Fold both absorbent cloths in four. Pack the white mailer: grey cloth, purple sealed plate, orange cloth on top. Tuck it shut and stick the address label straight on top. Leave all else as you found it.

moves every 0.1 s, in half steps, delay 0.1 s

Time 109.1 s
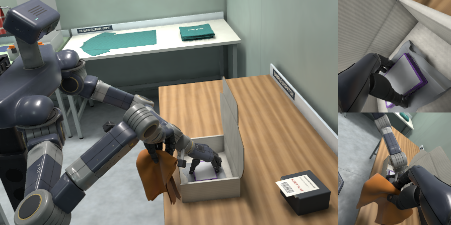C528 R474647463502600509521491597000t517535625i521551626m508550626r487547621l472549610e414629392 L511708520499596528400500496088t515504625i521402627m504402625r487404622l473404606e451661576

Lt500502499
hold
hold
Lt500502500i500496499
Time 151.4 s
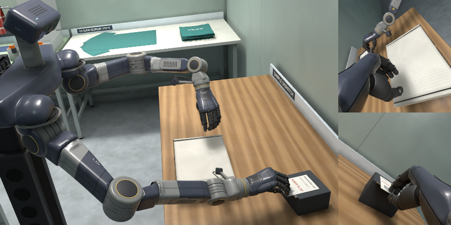C528 R570693470572568515567427514005t515536624i521554625m504556626r487552622l472552609e450652425 L516672544500600500481500598030t515475625i521430626m504431625r488430622l473429609e450625613

R499454501500494500500
R499432501t500504499i500498500l500499500
R496422501e504454476
R486412508501498499500e510426470
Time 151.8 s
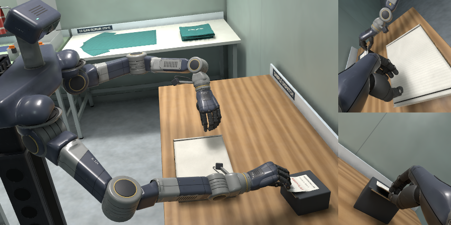C528 R571683471571568517566427516000t515540624i521553625m504554625r487550621l472551609e450645421 L516672544500600500481500598030t515475625i521430626m504431625r488430622l473429609e450625613

R475412514m500499500e510410470
R455432531500502497500e507414479
R435454548501506496500t500502499e507432490
R425472558501508496500m500499500l500499500
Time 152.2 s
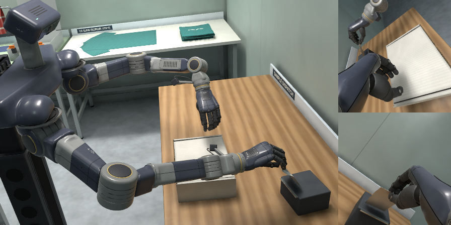C528 R565668474572567517565426516000t515540624i521553625m504554625r487550621l472551609e451630416 L516672544500600500481500598030t515475625i521430626m504431625r488430622l473429609e450625613

R419480561500510497500
R416488563501508496500
R416494566500508494500e514510520
R419500566500508494500e520518528
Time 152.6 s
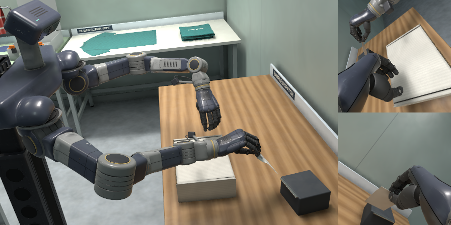C528 R546664488575564512564424511000t515540623i521553625m504553625r487550621l472550609e452625416 L516672544500600500481500598030t515475625i521430626m504431625r488430622l473429609e450625613

R418506568501508496500e523528534
R416508566503508494500i500498500e525534542
R416506566501508493500
R415506568501508493500i500498499
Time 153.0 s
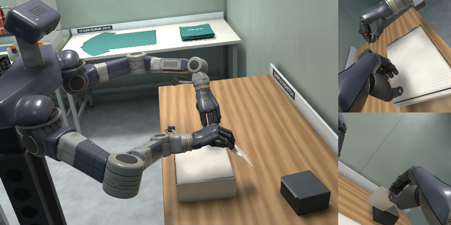C528 R531665500578562508562422507000t515540623i521553625m504553625r487550621l472550609e456629421 L516672544500600500481500598030t515475625i521430626m504431625r488430622l473429609e450625613

R415506568503508494500e527546569
R416506566503508494500e525544579
R422508564500508494500e520546585
R448504541500506497500t501502500e510532558
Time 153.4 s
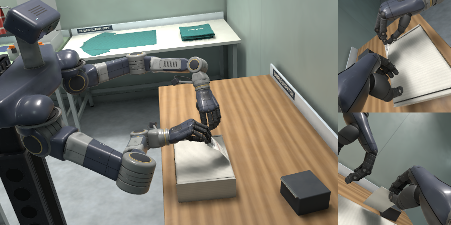C528 R510667516581558504558419503000t515540623i521552625m504553625r487550621l472550609e462641440 L516672544500600500481500598030t515475625i521430626m504431625r488430622l473429609e450625613

R480500514e503512523
hold
hold
hold
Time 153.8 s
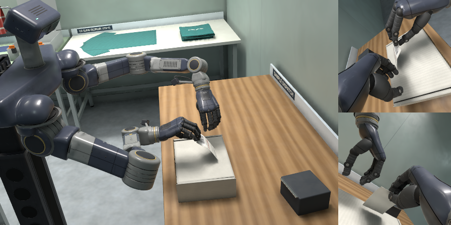C528 R506667520582558502558418502000t516540624i521552625m504553625r487550621l472550609e463643443 L516672544500600500481500598030t515475625i521430626m504431625r488430622l473429609e450625613

hold
hold
hold
hold
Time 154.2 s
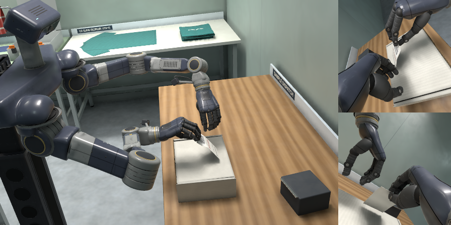C528 R506667520582558502558418502000t516540624i521552625m504553625r487550621l472550609e463643443 L516672544500600500481500598030t515475625i521430626m504431625r488430622l473429609e450625613

R499514504501502499500 L496502490
R496530507500504500500 L494506483500502500500
R490536507499504507500 L494512472
R484532504500502514500 L497516460501502499500
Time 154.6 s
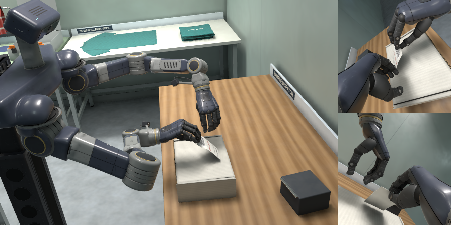C528 R506670521582558501558418501000t516540624i521552625m504553625r487550621l472550609e462645445 L516673543500600500482500598030t515475625i521430626m504431625r488430622l473429609e450625612

R480530500500500520500e496510501 L496518450e517504472
R476532499501500524500e494508497 L497522443500500500500e520504469
R476534499501500524500e493512496 L499528442e518510465
R479534499500500523500 L499534445
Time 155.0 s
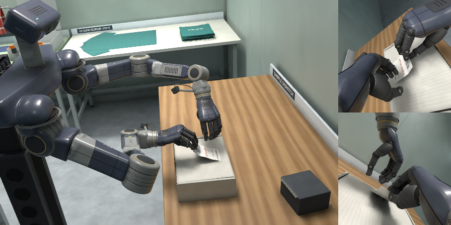C528 R502678521573568500568427500000t516540624i521552625m504553625r487550621l472550609e461648445 L516677533500600500483500599030t515475625i521430626m504431625r488430622l473429609e454626607

R486528500499500518500 L497536455
R490520499500500514500 L497536469
R493510499 L497534483
L497532494
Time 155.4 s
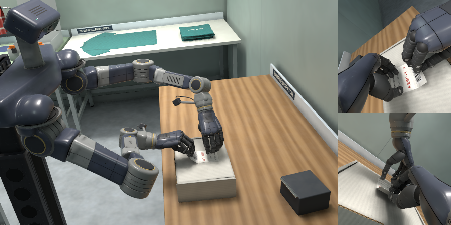C528 R499685521562579500579438500000t516539624i521552625m504553625r487550621l472550609e460651444 L516686522500600500483500598030t515475625i521430626m504431625r488430622l473429609e457631600

R499500501t500501500i500499500 L499520499
R500498500t500499500i500501500m500501500r500501500l500501500 Lt500500499
Rt500498500i500502500m500503500r500502500l500503500
R503496500t500497500i500504500m500504500r500504500l500504500
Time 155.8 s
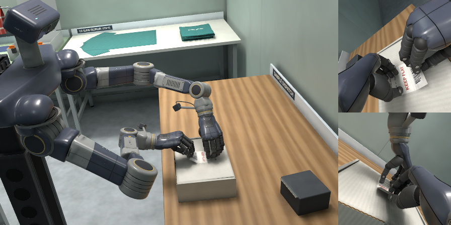C528 R498685521562579500579438500000t516538624i521553625m504554625r487551621l472550609e460651444 L516688522500600500483500598030t515476624i521431625m504431625r488430622l473429609e457633599

Rt500495500i500505500m500505500r500505500l500505500
Rt500487500i500512500m500511500r500510500l499514500 Lm501499500
R500496500t500487499l500514500
R500496500t499488499r500510500l500511500 Li500498500
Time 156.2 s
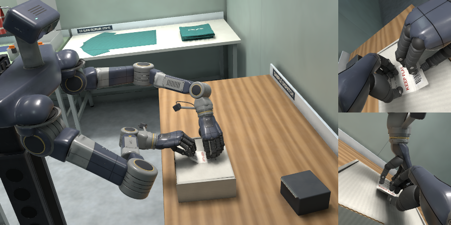C528 R499685521562579500579438500013t516532624i521560625m504561625r487557621l472558609e460651444 L516688522500600499483501598030t515476624i521432625m504431625r488430622l473429609e456633599

R497496500i500503500l501506500
Rt499494500 Li500498501
Rt500502501 Lt500497500i500500501
Rt500505501 Lt501493499i500503500m499501500
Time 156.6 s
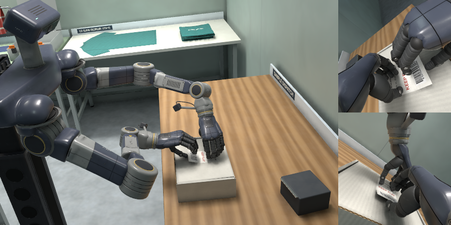C528 R499684521562578500578438500032t515520624i521567625m504567625r487567621l472570609e460651444 L516688522500600499483501598030t515476624i521431625m505430625r488430622l473429609e456633599

Rr500501500 Lt500501500i500499500m499500500
Rt500503500
hold
R499500499t500501500 Lt500503501i500498501m500500501
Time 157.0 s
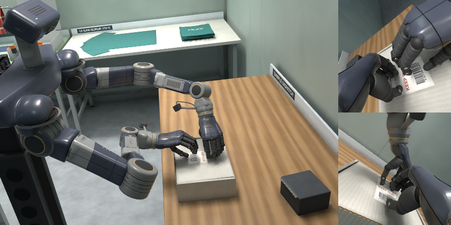C528 R499685521562579500579438500027t515525624i521567625m504567625r487568621l473570609e460651444 L516688522500600499483501598028t515474624i521432625m504431625r488430622l473429609e456633599

Li500498501
Lt500502501i500497501
R500500500 Lt500502501
Lt500503501
R489500500
R469500500 Li500497500
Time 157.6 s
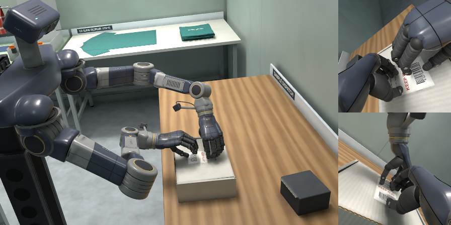C528 R499685521562579500579438500026t515526624i521567625m504567625r487568621l473570609e460651444 L516688522500600499483501598029t515475625i521431625m504431625r488430622l473429609e457633599

R463498500499500504500e501504507
R470494501499500510500e503498506 L496508504m501499500
R484492501500500517500e500498497 Lt500504500i501499500
R499492499501500527500e499496490
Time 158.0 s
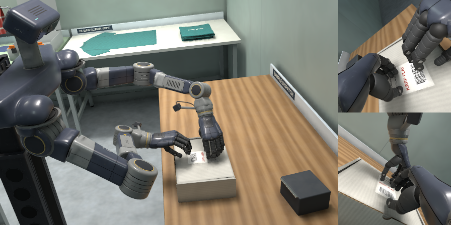C528 R493684521558582500582442500026t515526624i521567625m504567625r487568621l473570609e460652445 L516688522500600500483501598030t515474625i521429625m504431625r488430622l473429609e457633599

R508490500500500534500e500492489
R514490500499500535500e503490492 Li500501500
R517494500500500534500e503490494 Lm499500501
R518498501500500534500e503492497 Li500501501
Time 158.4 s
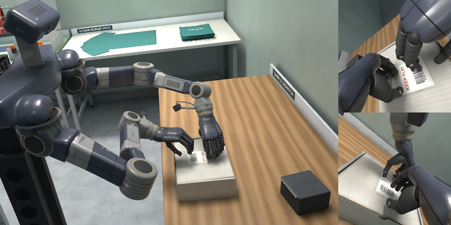C528 R494683521536593500593464500026t515526624i521567625m504567625r487568621l473570609e460650443 L516688522501600499482501598032t515476624i521429625m505431625r488430622l473429609e456633599

R521500504500500534500e504492501 Li500502501
R523504506500500534500e506492506
R524508504501500535500e506492508 Lt500499500m500499500
R525510503501500535500 Lt500498500
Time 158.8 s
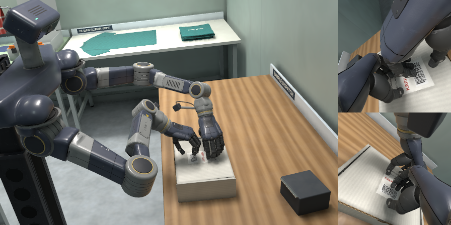C528 R499685522506600500600494500026t515526624i521567625m504567625r487568621l473570609e461648444 L516688522500600499482501598033t515478625i521430626m504431626r488430622l473429609e456633599

R521516504501500527500 Li500502499
R513524501500500514500 Lt500498500
R500524500
R486516500r500500501 Li500503500
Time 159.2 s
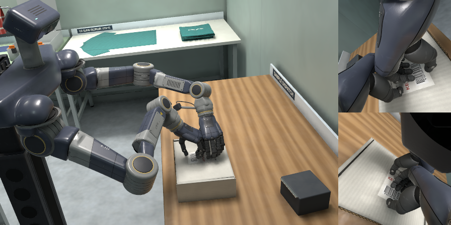C528 R501688522494600501600506500026t515526624i521567625m504567625r487568621l473570609e461648446 L516688522500600499482501598031t515476624i521430625m504430625r488430622l473429609e456633599

R472506500 Li500502500m500501500
R465504499
R465504499i500499501 Li500499500
R466504500e499502499
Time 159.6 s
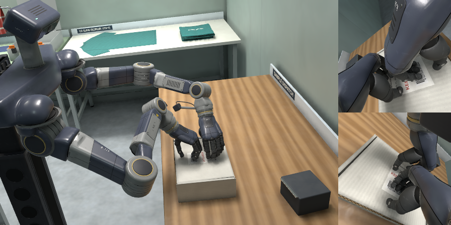C528 R496689523494600501600506500026t515526624i521568625m504567625r487568622l473570609e460650446 L516689522500600500482500598030t515476624i521432625m504430625r488430622l473429609e456633599

R473504499 Lm500501500
R484506499 Li500499500
hold
Ri500498499 Li500498500
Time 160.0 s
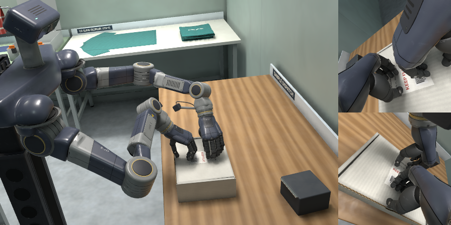C528 R492689523494600501600506500026t515526624i521568626m504567625r487568622l473570609e460651445 L516689522500600500483500598030t515476624i521431625m504431625r488430622l473429609e456633599

hold
R494486497t500492500i500506499m500509500r500508500l500508500 L496488504t501509500i500490500m500492500r500492500l500492500
R494450492t500484500i500518499m500516500r500515500l500516500 L493452507t501520499i500479499m500484500r500484500l500483500e500468511
R493430473t500480500i500522500m500520500r500520499l501517500 L480430523500492500500t500520500i500482500m500482500r500485500l500484500
R486440443500500497500i500514500r500513500e494476455 L457438551500476500500t500512500i500490500m500488500r500488500
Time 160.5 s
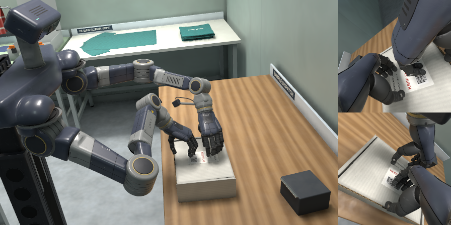C528 R491680520493600500600507500057t515512625i521584625m504583625r487583622l472586610e461647444 L514680524500600500480500598063t515492624i521412625m504416625r488416622l472413609e455627603

R482454422500498497500r500507500e480486432 L442452572500466500500t500504500i500498500
R480460412500498497500l499502499e469492421 L435458579500462500500l500498500
R482462408500500497500l499502499 L433462580500462500500i500501500
R483462407499500496500 L433464580500462500500
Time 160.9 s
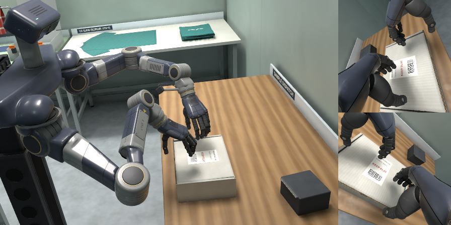C528 R488671502496600501600504501070t515504624i521589625m504589625r487589622l473588609e455645427 L501671541501600500454500589071t515496624i521410625m504411625r488410622l472410609e440618624

R482464408499498496500 L433464580499462501500e409458565
R482464408 L435462582500464503500e404456556
R482462408500498497500 L435464582501464501500e398456545
R482462408 L433464580501462501500t500499500e390458537
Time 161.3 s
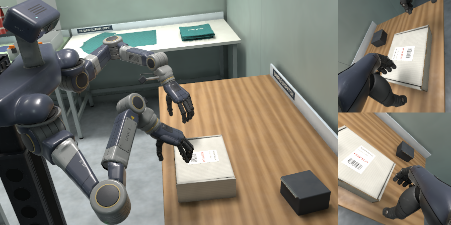C528 R484663481499600501600501502070t515504624i521589625m504589625r487589622l473588610e442645411 L487663559501600500431501572071t515496624i521411625m504411625r488410622l473411609e417609637

R486470429499500499500 L449470562500472503500e415472522
R493486467499500499500 L476486530500488503500
hold
hold
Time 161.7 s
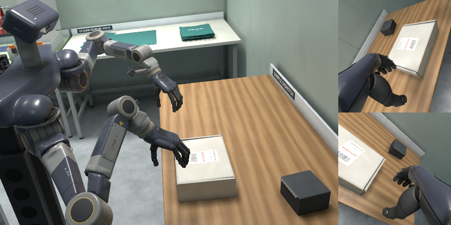C528 R482659472500600500600500502070t515504624i521589625m504589625r487589622l473588610e435645405 L480659568500600500422500563070t515496624i521411625m504411625r488410622l473411609e406605640

L501500499500500500500
L496498499
hold
hold
